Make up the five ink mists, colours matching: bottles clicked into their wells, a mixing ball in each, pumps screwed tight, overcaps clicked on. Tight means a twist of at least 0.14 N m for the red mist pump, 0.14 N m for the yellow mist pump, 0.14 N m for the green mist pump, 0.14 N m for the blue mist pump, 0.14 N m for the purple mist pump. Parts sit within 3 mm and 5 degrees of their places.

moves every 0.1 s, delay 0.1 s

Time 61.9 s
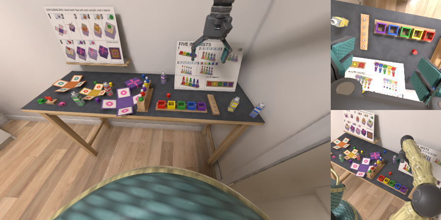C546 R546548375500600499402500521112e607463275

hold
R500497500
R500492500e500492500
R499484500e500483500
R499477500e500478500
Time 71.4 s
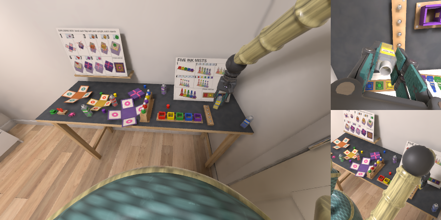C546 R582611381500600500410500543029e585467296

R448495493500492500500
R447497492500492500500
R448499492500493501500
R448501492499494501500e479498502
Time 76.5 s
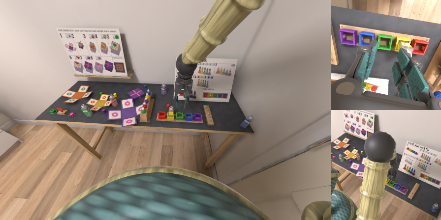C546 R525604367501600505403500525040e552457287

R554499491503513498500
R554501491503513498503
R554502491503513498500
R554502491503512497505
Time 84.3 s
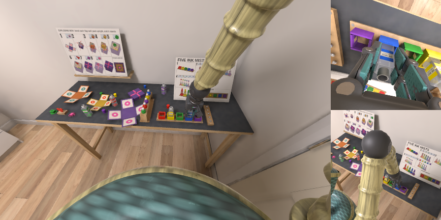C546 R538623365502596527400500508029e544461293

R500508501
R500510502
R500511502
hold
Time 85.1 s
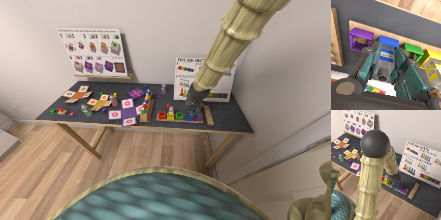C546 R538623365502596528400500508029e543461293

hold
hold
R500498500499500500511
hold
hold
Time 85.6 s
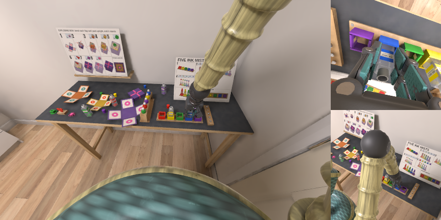C546 R538623365502596528400500508033e543461293

hold
hold
hold
R500494500
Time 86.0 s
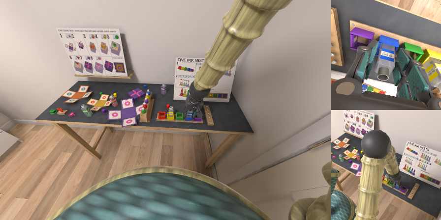C546 R538623365502596527400500508040e544461293

R500486500
R499475499e516488480
R499468500e519486475
R498470505499501500500e515489480
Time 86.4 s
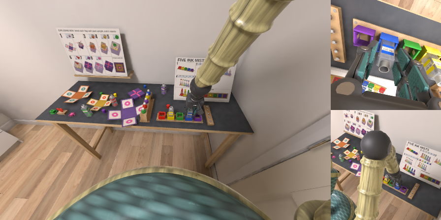C546 R538617365502596527400500508040e547458288

R494478511498502500500
R485487523497505501500
R479493535495508501500
R475498543494509501500
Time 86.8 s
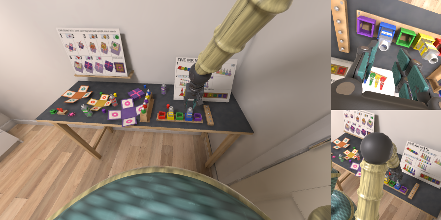C546 R535607370503597525401500512040e551456284

R473500546495509501506
R473501546496509501500
R473501546496508501513
R472502546497507501500
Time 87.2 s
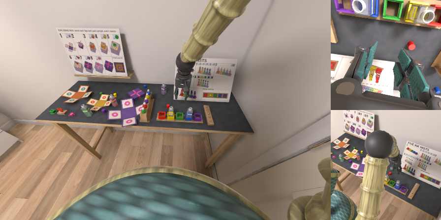C546 R524606389504599516403500525046e545464298

R473503546497508502500
R473504545497508502500e490530535
R473504546497508502500e501534538
R473504546496508502500e503538538
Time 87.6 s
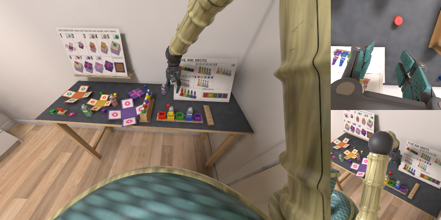C546 R512608409504599509407500536053e538476313

R474505545496509502500e505541538
R476504540497509503500e502539533
R480504533497507503500e502535527
R487503522498505502500e503526520
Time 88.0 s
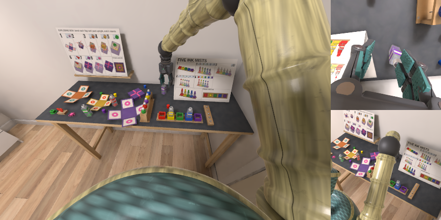C546 R501609428502600502412501548053e540493328

R492502514500503501500e505516512
R496500506
hold
hold
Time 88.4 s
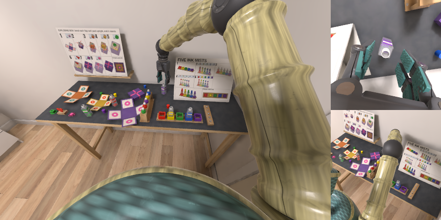C546 R497610435500600500415500552053e541502335

hold
R500508500500501500500
R500517500500502500500
R500527500500502500500
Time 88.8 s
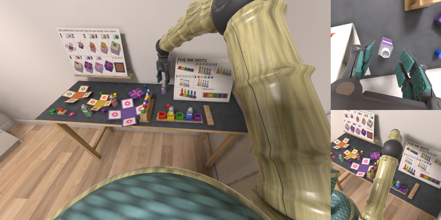C546 R497611435500600501415500553053e540502335

R501531500500502500500
R500525499
R500516499
hold
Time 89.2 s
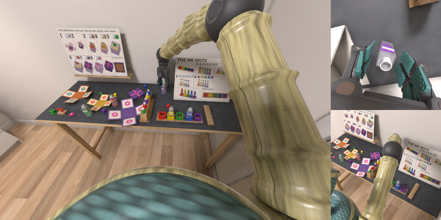C546 R497623435500600500417500555053e539507338

R500501500
hold
R500500500500500500460
R500500500500500500460
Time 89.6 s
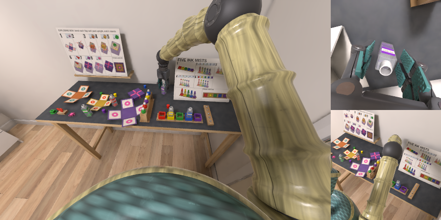C546 R497625435500600500417500555053e539508338

R500500500500500500460
R500500500500500500470
hold
hold
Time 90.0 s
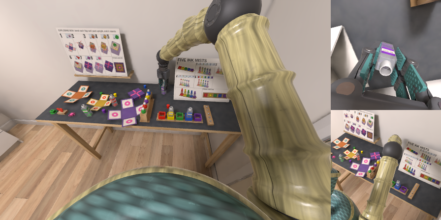C546 R497625435500600500417500555029e539508338

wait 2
R500494500
R500486500
R500477499
R501471498e506486493
R505472493
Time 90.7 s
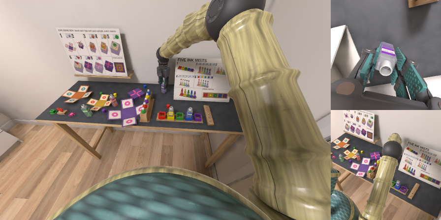C546 R497619435500600500417500555029e539505337

R511476486
R520478475
R527477467
R531478462
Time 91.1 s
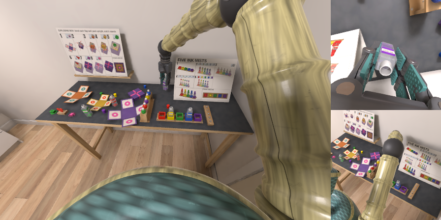C546 R502609429500600501417500555029e544495330

R532481461
R532483460499498500500e528469470
R532485460499496500500e531472470
R533486459499494500500e532474470
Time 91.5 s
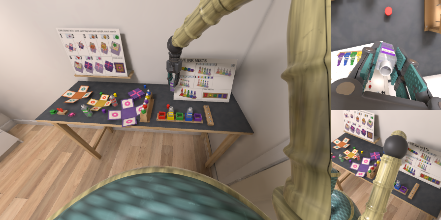C546 R515601412500600501416499554029e555479317

R534488459499491499500e532476470
R534491459499489499500
R534494459499488500500
R534497458499488500500
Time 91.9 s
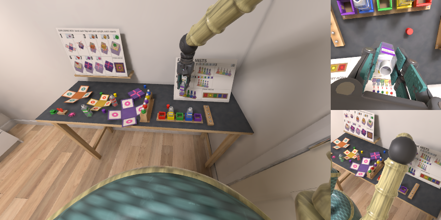C546 R529596395500600501410500543029e569468304

R534500458499487499500
R533506459499486499500e536493474
R531514461499485499500
R527525469499486500500
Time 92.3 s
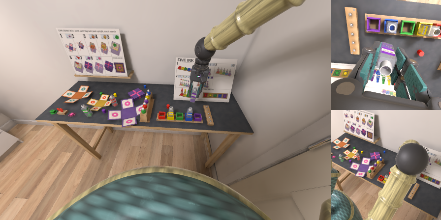C546 R544596377500600501403500525029e584463291

R520532477499488500500
R510533487499493499500
R503528495500497499500
R500519499
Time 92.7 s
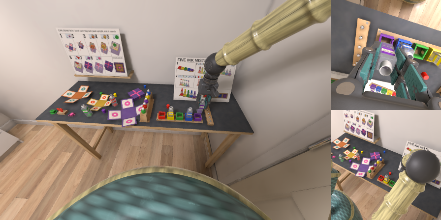C546 R552608367500600500400500509029e591465290

R500512500
hold
hold
hold
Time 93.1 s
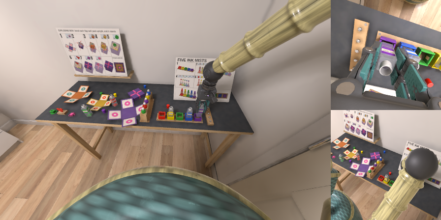C546 R553614366500600500400500508029e590467294

hold
R499505501
R499510501e502506508
R499515501500499500500e501508511
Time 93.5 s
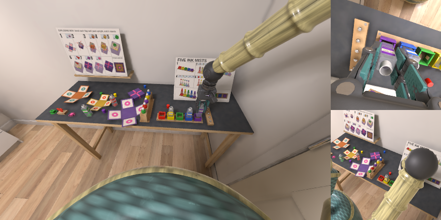C546 R552614366500600500400500508029e589467295

R500518500
R500517500
R499512500
R499510500
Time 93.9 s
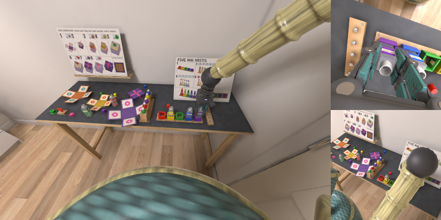C546 R552621367500600500400500507029e589470300

R500509500
R500511500
R500513500
hold
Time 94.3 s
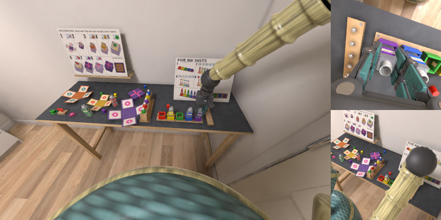C546 R552623367500600500400500507029e588471302

hold
R500506500
R500500500
R500498500
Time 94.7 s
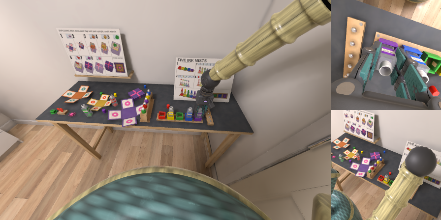C546 R552623367500600501400500507029e588470301

hold
hold
R499498500500500500511
hold
hold
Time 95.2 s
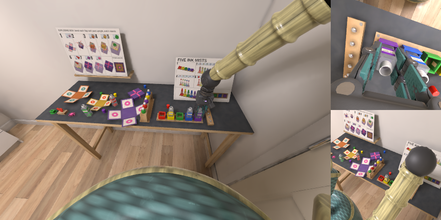C546 R552623366500600501400500507029e587470300

R500500500
hold
hold
hold
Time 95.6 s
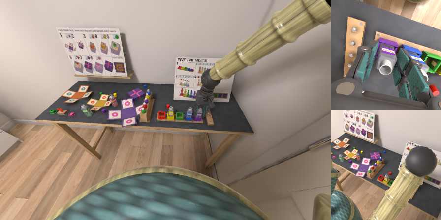C546 R552623367500600501400500507040e588470300

hold
R500495500e503496501
R500486500e503488501
R499479500e501480500
R499476500e500478499
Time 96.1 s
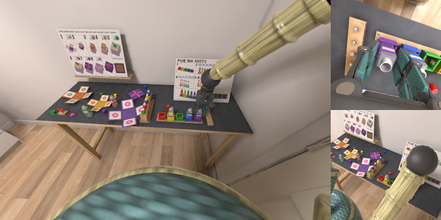C546 R552622367500600501400500507040e589470300

R500478500e500479500
R500483500e499481502
R500492499e499490503
R500498500e500497501
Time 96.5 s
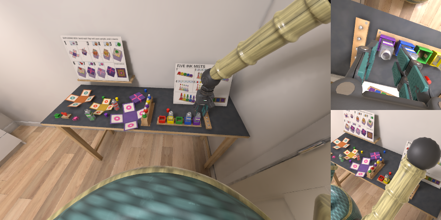C546 R552622367500600501400500507040e588470300

R500500500e500501500
Re500500499
hold
hold
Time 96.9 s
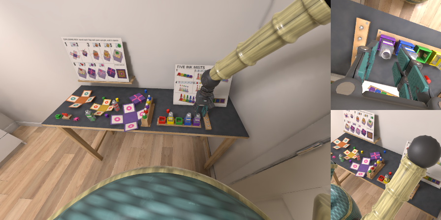C546 R552623367500600501400500507040e588470301

R500496500
R500491500
R499484500
R499478500
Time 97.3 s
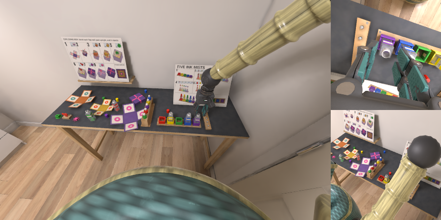C546 R552621367500600501400500507040e589470299

R500480500
R500486499
R500493500
hold
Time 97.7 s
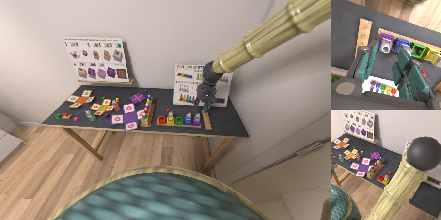C546 R552613366500600501400500507040e590467294

hold
hold
B500500505
B500500516
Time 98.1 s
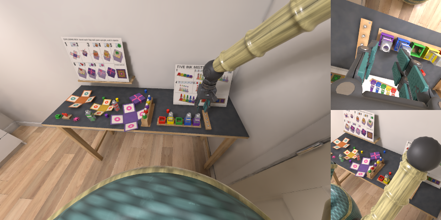C546 R552613367500600501400500507040e591467294

B500500530
R498500501 B500500543
B500500554
R498500500 B500500563
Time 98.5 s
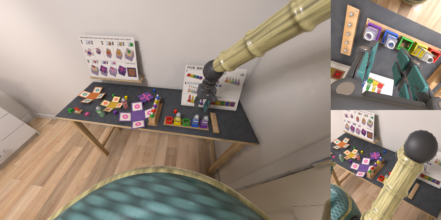C546 R552613367500600501400500507040e592467292

B500500571
B500500575
R499500501 B500500576
B500500575
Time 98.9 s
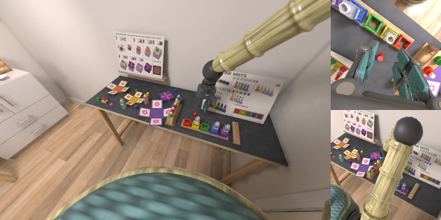C546 R552613367500600501400500507040e592467291

B500500572
B500500565
R500499499 B500500556
R501499499500500501500 B500500545
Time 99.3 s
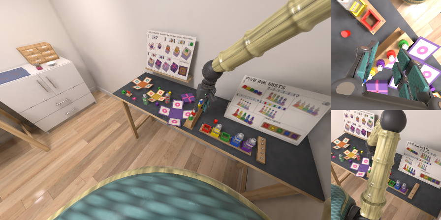C546 R552613367500600501400500507040e592467292

B500500533
B500500519
R501500499
hold
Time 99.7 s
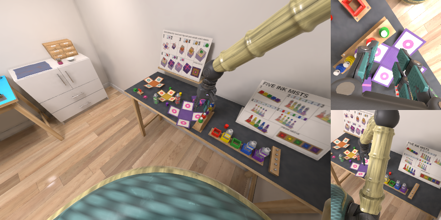C546 R552613367500600500400500507040e591467294

hold
hold
hold
hold
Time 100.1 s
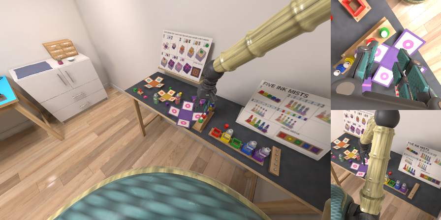C546 R552613367499600500400499507040e591467294

R497501506500504500500
R493502513500509500500
R485505526500516500500
R479507536500523500505
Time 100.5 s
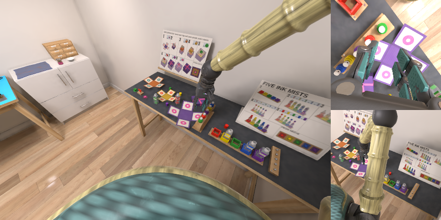C546 R550614370500600500401499516040e588467296

R476509544500526500500
R475508548500526500512e462517532
R474509549500525500500e464521532
R473509549500524500500
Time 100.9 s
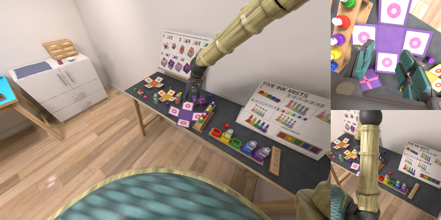C546 R540617390500600500414500552053e573473308

R473509549501524500500
R474509549501525500500
R476508544501525501500
R480507537501524501500
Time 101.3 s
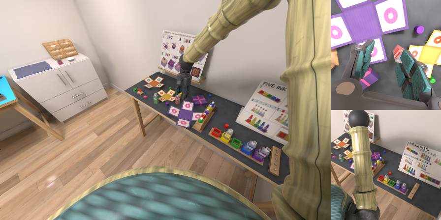C546 R529621410500600499439501579053e556483321

R487504526501518500500
R492502516501511500500
R497501507
hold
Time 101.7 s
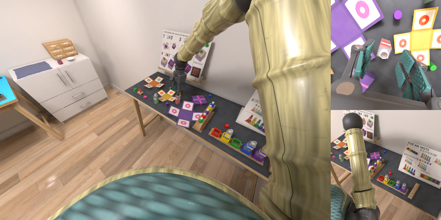C546 R524623420500600499458501591053e547491328

R500500500501500500500
hold
R500500499
R501504499
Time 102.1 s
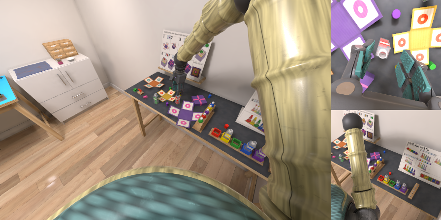C546 R523623421500600500459500591053e546491328

R502510498e504504504
R502518497500501500500
R503523498500502500500
R502524499
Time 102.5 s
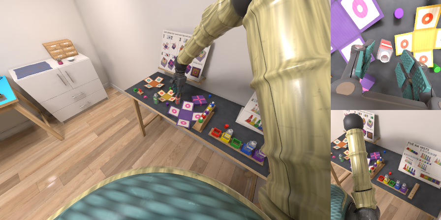C546 R524629420500600500459500591053e547493329

R501521500
R500515499
R500509500
hold
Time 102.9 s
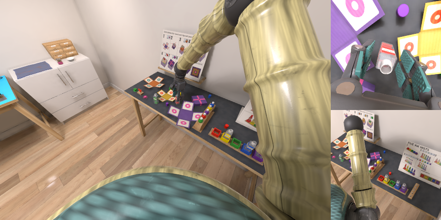C546 R525636419500600500460500592053e546497332

R500501500
R500500499500500500460
R500500499500500500460
R500499500500500500460
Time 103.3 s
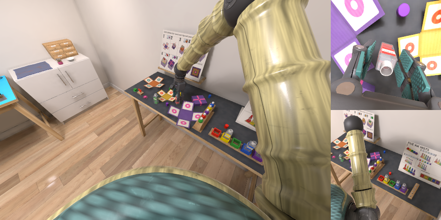C546 R525637419500600500460500592041e546498333

R500500500500500500470
R500500500
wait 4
R499493500
R499486500
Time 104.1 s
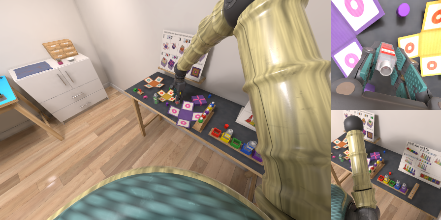C546 R525637419500600500460500592029e546498333

R500476500
R501470498
R506469491500499500500e510479485
R512472483500497500500
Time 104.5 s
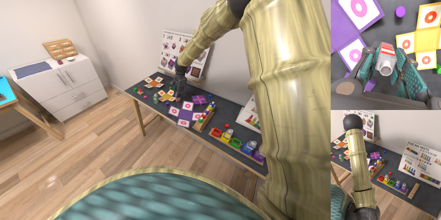C546 R525628419500600500460500592029e546493329

R521475473499494500500
R527477465499492500500
R530479460499492500500
R531482459499492500500
